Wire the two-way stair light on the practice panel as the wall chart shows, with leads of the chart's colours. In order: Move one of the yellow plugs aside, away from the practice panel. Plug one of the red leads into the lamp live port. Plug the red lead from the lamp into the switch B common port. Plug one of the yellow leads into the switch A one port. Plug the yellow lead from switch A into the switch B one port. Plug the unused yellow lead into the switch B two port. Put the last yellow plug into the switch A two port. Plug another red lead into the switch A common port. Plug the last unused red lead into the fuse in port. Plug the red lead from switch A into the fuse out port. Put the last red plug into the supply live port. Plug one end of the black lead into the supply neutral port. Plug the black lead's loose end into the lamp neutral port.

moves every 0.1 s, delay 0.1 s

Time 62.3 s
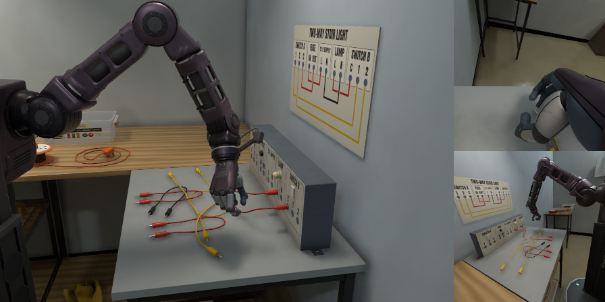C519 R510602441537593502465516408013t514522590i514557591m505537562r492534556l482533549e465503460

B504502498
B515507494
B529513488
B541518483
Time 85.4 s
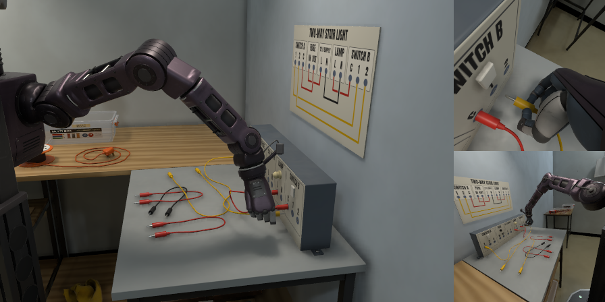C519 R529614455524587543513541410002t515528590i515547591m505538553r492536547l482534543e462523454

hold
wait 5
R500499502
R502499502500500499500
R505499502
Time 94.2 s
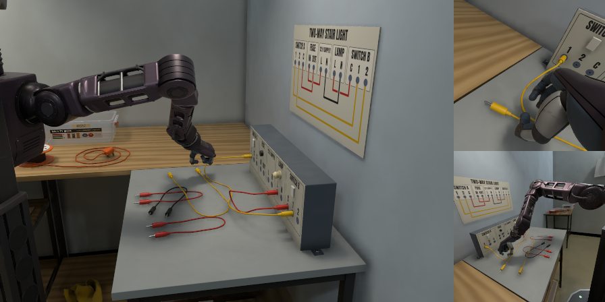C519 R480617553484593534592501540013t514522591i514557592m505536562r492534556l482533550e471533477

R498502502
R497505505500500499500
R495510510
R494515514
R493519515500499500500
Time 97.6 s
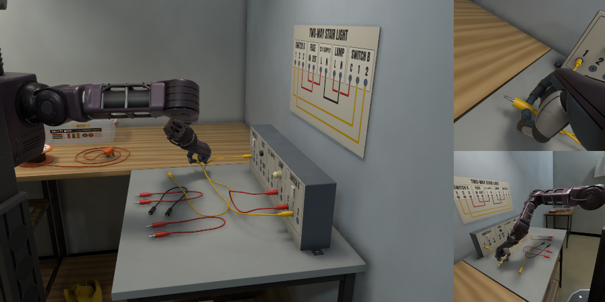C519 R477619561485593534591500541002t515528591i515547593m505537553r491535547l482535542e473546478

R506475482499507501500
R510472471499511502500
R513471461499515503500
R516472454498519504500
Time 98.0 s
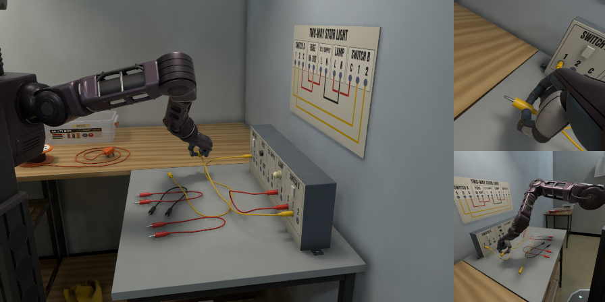C519 R479610554487593535595502532002t515528591i516547593m505537553r491535547l482535542e470529478

R518476450498520505500
R519479447499521505500
R519484446499522505500
R519488445499522505500
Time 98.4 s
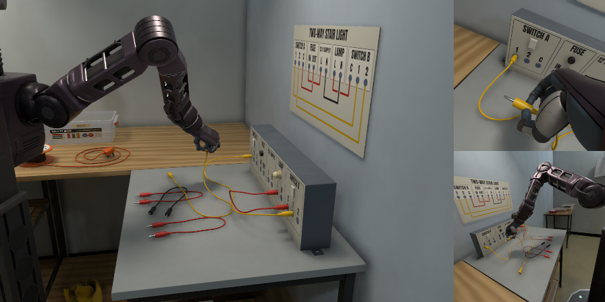C519 R487600534491593537600508505002t515528591i516547593m505537553r491535547l482535542e460510469

R520490444500522505500e478477489
R520492445500522505500
R520493444500523505500
R520496444501523505500
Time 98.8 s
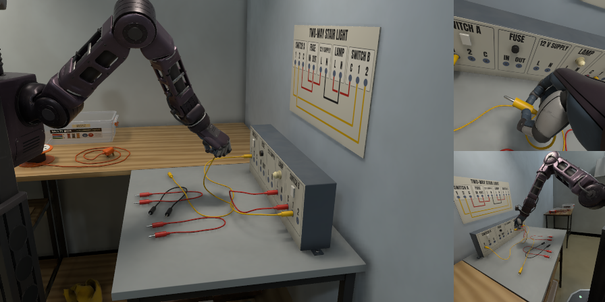C519 R496595511496592539595516474002t515528591i516547593m505537553r491535547l482535542e451501463

R520498445502522505500
R520500443502523505500
R519502446501522504500e505495532
R518504451502520503500e515502558
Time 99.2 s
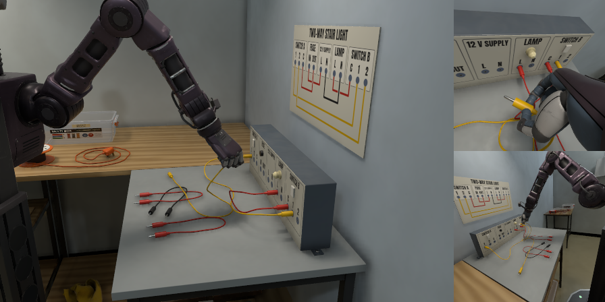C519 R505594488502590543580524445002t515528591i516547593m505537553r491535547l482535542e447496465

R518506454502519503500e524514566
R518509452502520503500e529528549
R518514450503521503500e530537523
R518517450504521503500
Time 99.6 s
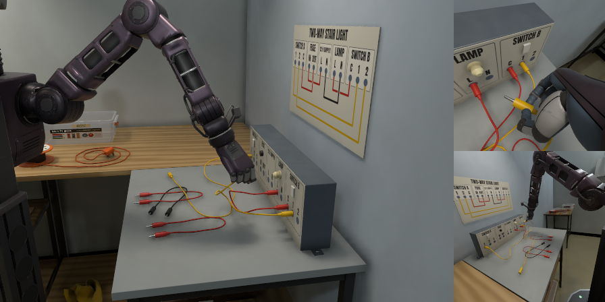C519 R514597467510589544560529426002t515528591i516547593m505537553r491535547l482535542e455501487

R517519454504520502500
R517519464503518502500
R517519475503516501500
R516518488502514501500
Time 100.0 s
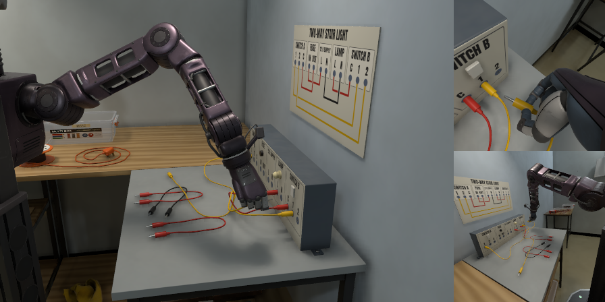C519 R523605447520587545533537413002t515528591i516547593m505537553r491535547l482535542e467521487

R515516497502511500500
R513513501502509500500
R510510502501507500500
R507507502501505500500
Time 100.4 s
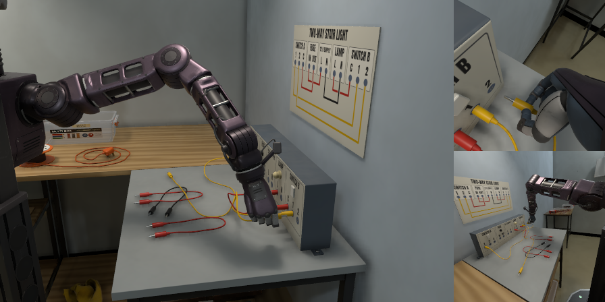C519 R529612446525586544520540410002t515528591i516547593m505537553r491535547l482535542e470530487

R504505502501503500500
R501502502500502499500
R499500501
hold
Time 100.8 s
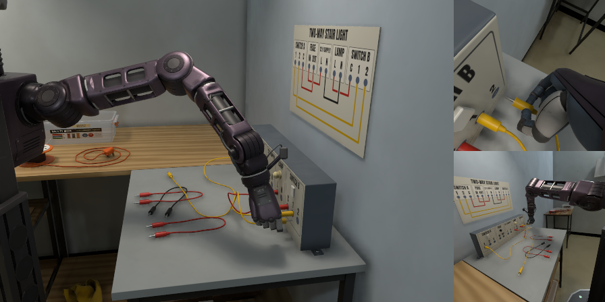C519 R531614446528586543516540410002t515528591i516547593m505537553r491535547l482535542e471532487

hold
hold
R500499501
R502500502500499500500
R505500502
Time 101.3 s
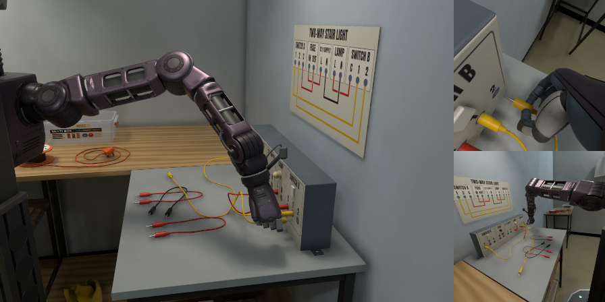C519 R532614446528586543516540410002t515528591i516547593m505537553r491535547l482535542e471532487

R507500502
R507500502501500500500
R506500502
R504500502
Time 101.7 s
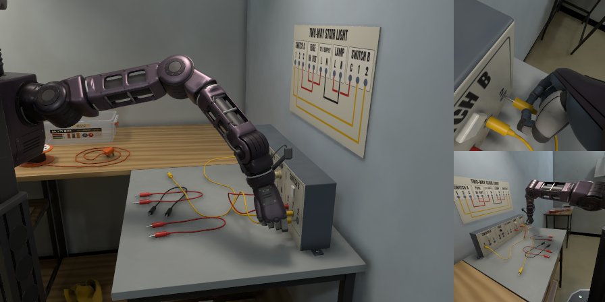C519 R535614447527585544516541410002t515528591i516547593m505537553r491535547l482535542e472534486

R502500501
R501499501
hold
hold
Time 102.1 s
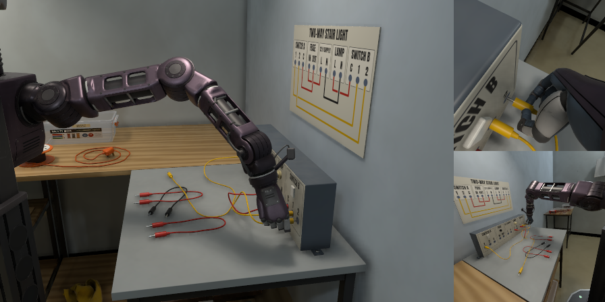C519 R536614447527585544516541410002t515528591i515547593m505537553r491535547l482535542e472535486

R501499501t503521487i505480484r500501500
R503499502t504526482i506476478
R505499503t504526481i506476477
R507498503t505527480i507475476
R507498503t504527480
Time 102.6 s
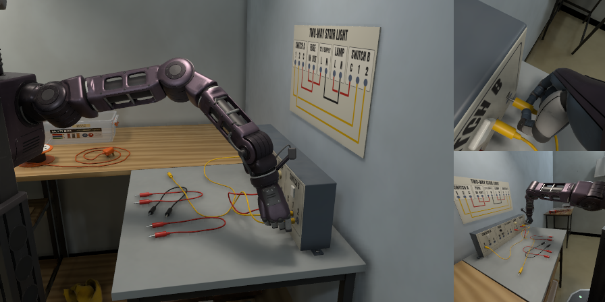C519 R537614447527585544516541410002t515528591i515547593m505537553r491536547l482535542e472536485

R508498505
R509498506
R509498506
hold
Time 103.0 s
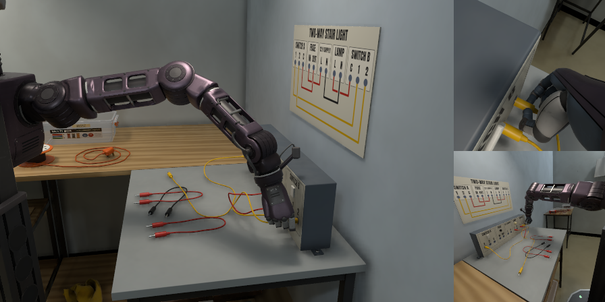C519 R539614448527586544516541410001t513529591i515548593m505537553r491536547l482535542e472538485

hold
R504498503
R502499502
R501499501
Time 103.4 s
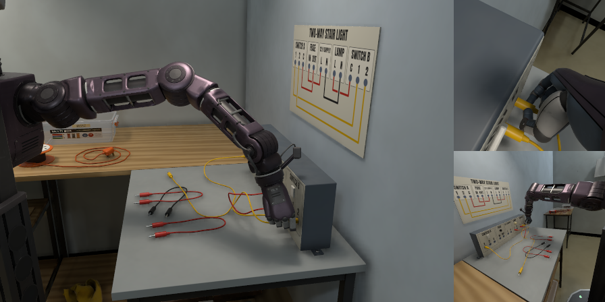C519 R539614448527586544516541410001t513530591i515548593m505537553r491536547l482535542e472538485

R499499500
R498499500
R498499500
R498499500
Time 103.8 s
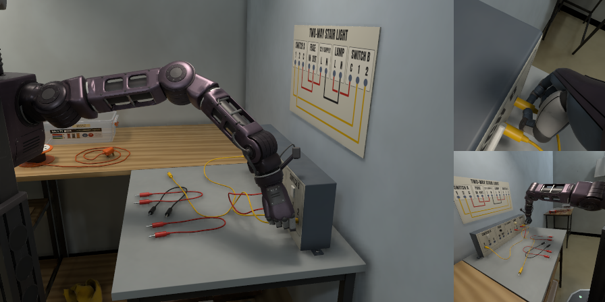C519 R539614448528585544516541410001t513529591i515548593m505537553r491536547l482535542e472537485

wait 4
R498499499
hold
hold
Rt504520487i505478483
Rt502508496i502491495
Rt500499500i500501500
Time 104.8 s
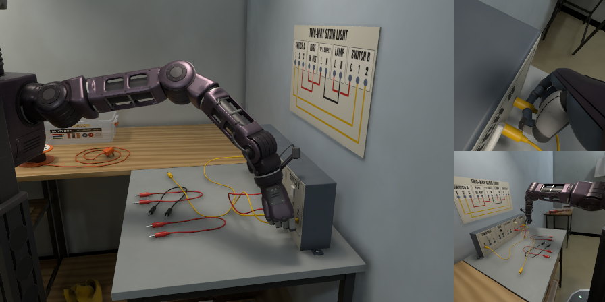C519 R539614448527585544517541410001t514529591i515548593m505537553r491536547l482535542e472537485

R498499500t499497500i499504500
Rt499495500i499506500
Rt500494500i499508499m500499504r500500503l500499503
Rt500495499i499505499m500500505r500499503l500499502
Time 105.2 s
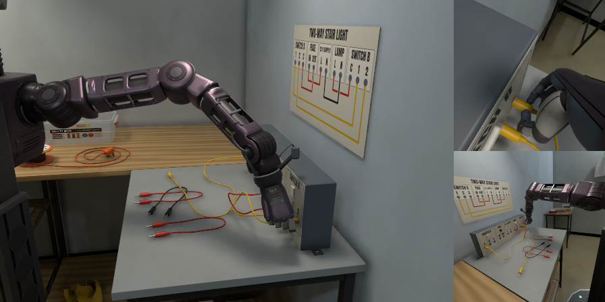C519 R538614447527585544516541410006t514526591i515551593m505537553r491536547l482535542e472537485

Rt501500499i500502499m500500506r500498506l501498505
Rt500502499m500500505r500499504l500499502
R498497500t500502500m500500504r500500503l501498503
R496495498m500500503r500500502l501499502
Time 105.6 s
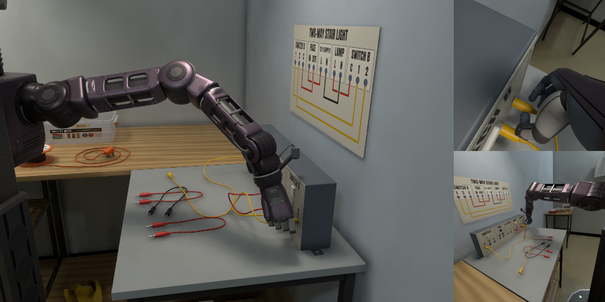C519 R538614447527585544516541410011t515523590i514556592m505537559r491534552l482533547e472537485

R493490496l501499502
R489487494r500500502
R482486497499497500500l500500501
R475487503498494500500t500498500i500502500r500500501
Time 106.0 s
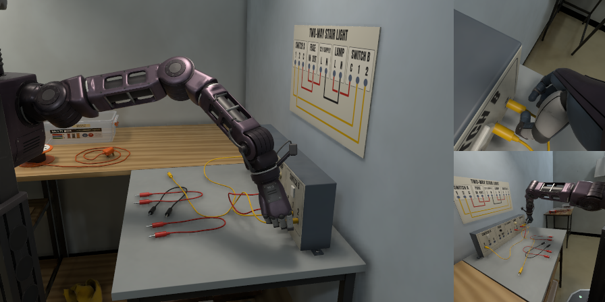C519 R536611445528585544516541410010t514524591i515555592m505537562r492534554l482532549e472534486

R469490516497490500500
R465494527497486500500l500501501
R464498538496482499500
R465501544495479499500e480459490
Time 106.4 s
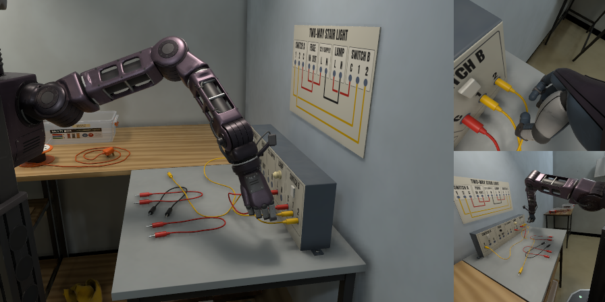C519 R524607451522587545528538412013t514522591i515557592m505537562r492534555l482532549e467521490

R471501539496482500500e482467480
R478501529497486500500e486478476
R481502524497488500500e493490499
R481502525497488500500e498499530
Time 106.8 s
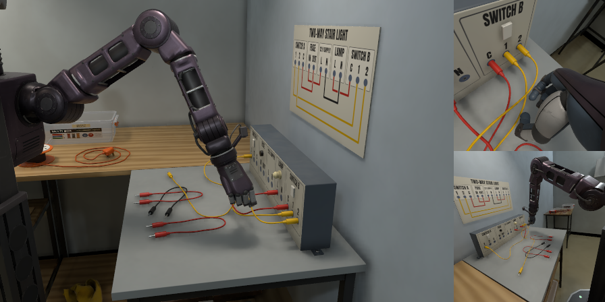C519 R512607466513589544550533419013t514522591i515557592m505537562r492534555l482533550e459507483

R476502533496485499500
R470502543496481498500
R466502548496478497500
R464502549496477497500
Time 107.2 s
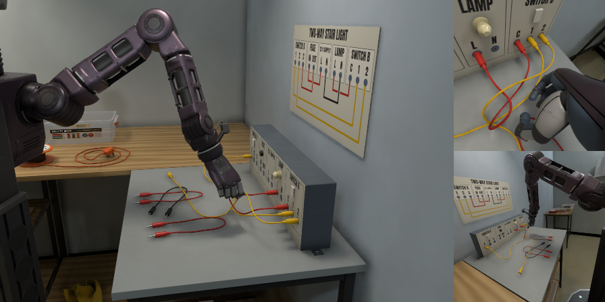C519 R503608479505591541566528430013t514522591i515557592m505537562r492534555l482533550e457508503

R465502548496477497500e481496532
R466502547496478497500e486479494
R466502548497478497500e492473474
R465501548497478496500e496481476
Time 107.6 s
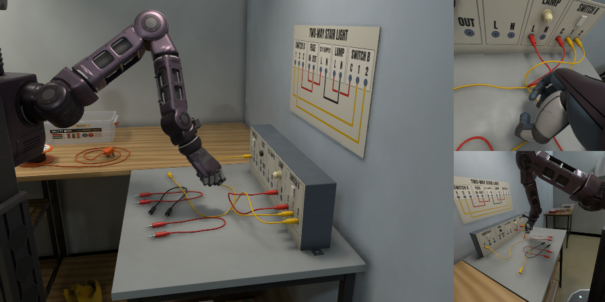C519 R488610499497594535586520453013t514522591i515557592m505537562r492534555l482533550e449506517

R465501548497478496500e498490486
R465502549497477496500e499497496
R465502549498477495500e500502503
R465502549498478495500e500505508
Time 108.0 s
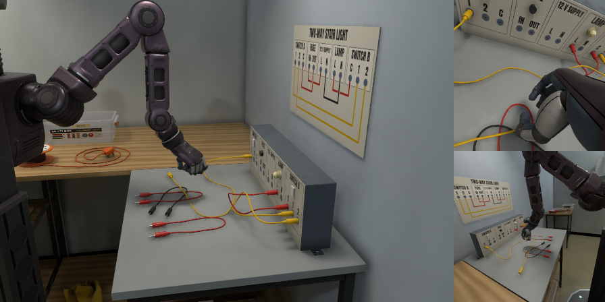C519 R473610518492595529597513482013t514522591i515557592m505537562r492534555l482533550e448501512

R468504545499477495500e501509513
R472507539499476495500e503513516
R480509529500477495500e510516507
R486510521501478495500e516518499
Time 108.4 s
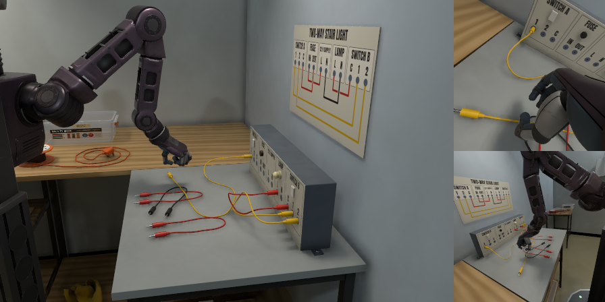C519 R460612536491597524599506514013t514522591i515557592m505537562r492534555l482533550e447504518

R493509511501483496500e515516496
R497508504501489497500e511512497
R499504500501495499500
R499502499500498500500
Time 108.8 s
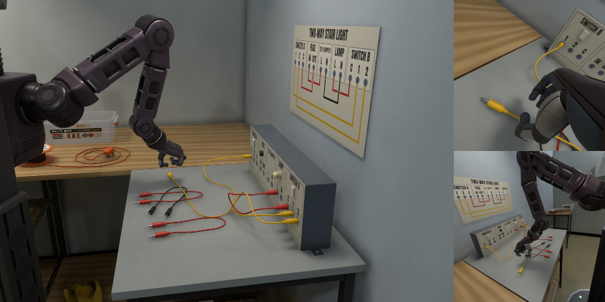C519 R456616542491597522593500538013t514522591i515557592m505537562r492534555l482533550e452510518

R499500499
hold
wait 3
R500500500
hold
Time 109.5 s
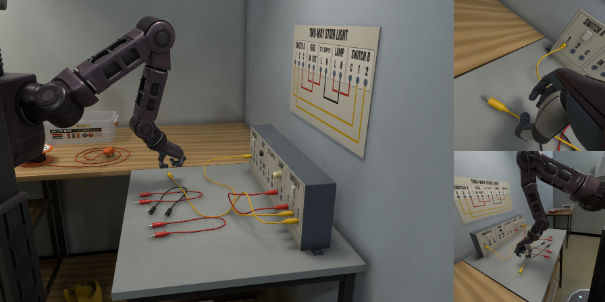C519 R456617542490597522592500539013t514522591i515557592m505537562r492534555l482533550e452510518

R500500500
hold
hold
R498502503501500500500
R497505506503500501500
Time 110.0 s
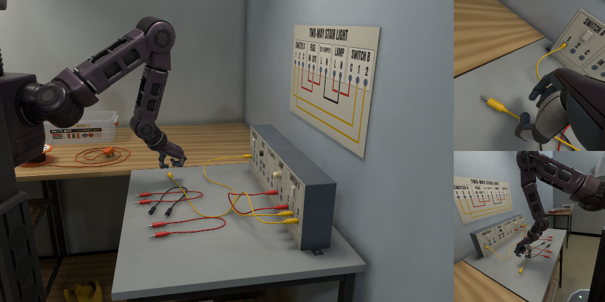C519 R457617542490597522592500539013t514522591i515557592m505537562r492534555l482533550e452510518

R496511510505500502500
R495515513507500502500
R494519514507500502500
R494520514506500502500
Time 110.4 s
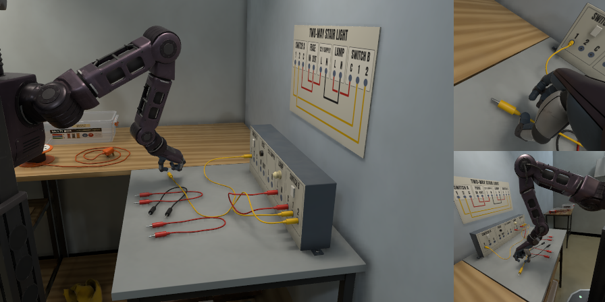C519 R455622547488595529592500539013t514522591i515557592m505537562r492534555l482533550e456517518

R495517511505499502500
R497513506t500505500i500495500
R498508503
R498504501i500495500
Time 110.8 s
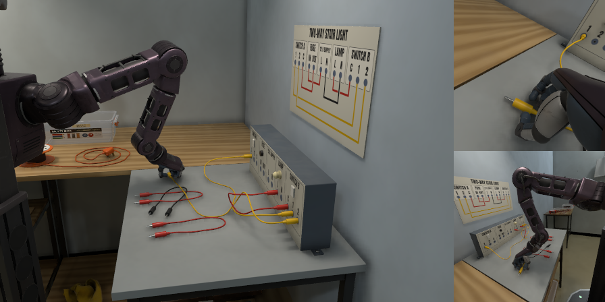C519 R453629551486593534592499540010t514524591i515555592m505537562r492534555l482533550e460526520

Ri501495500
Ri501495500
R500500500t500501500i501495500
Rt500498499i500499499
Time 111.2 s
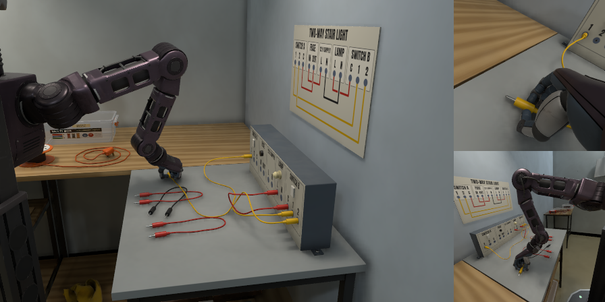C519 R453629551486593534592499540004t514527591i515550592m505537562r492534555l482533550e460528521

Rt501505497i501494496m500500499r500500499l500500499
Rt501512493i502489492m500500497r500500497l500500498
R499498500t502517491i503485490l501500498
R499495500t502515492i502487491m500500497l501500498
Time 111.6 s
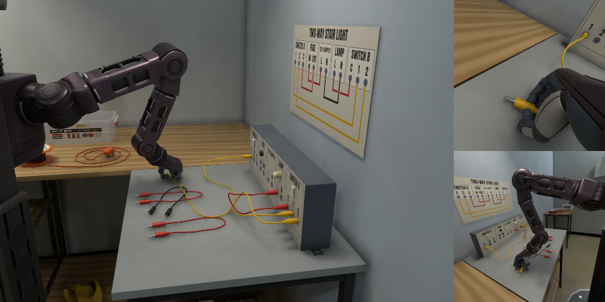C519 R453629551486593534592500540002t515528589i516548591m506537560r492534553l482533549e460528521

R499491499t502516492i502485491m500500497r500500498l501500498
R499488499r500500498
R499485500m500500497r500500498l500500498
R499483500r500500498l500500498
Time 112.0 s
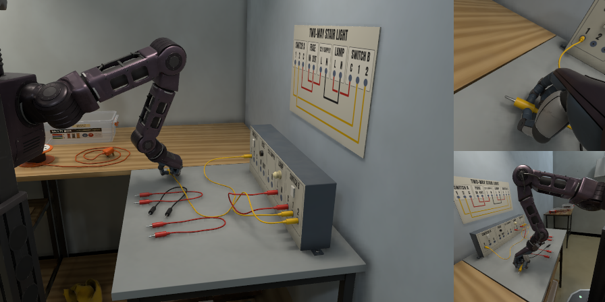C519 R453626551486593534592500540002t514528590i516548591m506537557r492534551l483533547e459525520

R498485500
R498488500m500500498r500500498l500500498
R499493500
hold
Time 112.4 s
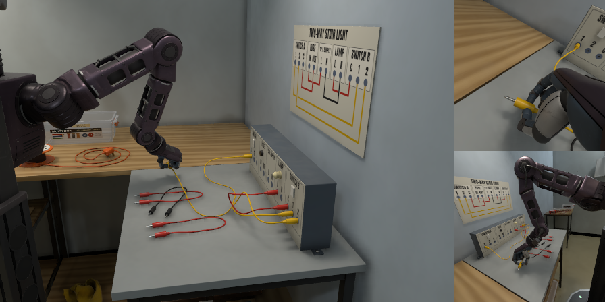C519 R453620551486593534592499540002t514528590i516548591m506537555r492534549l482533544e457518518

Rm500501498r500501499l500501499
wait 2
R499497500
R499494500t503516491r500501499l500501499
R499491500
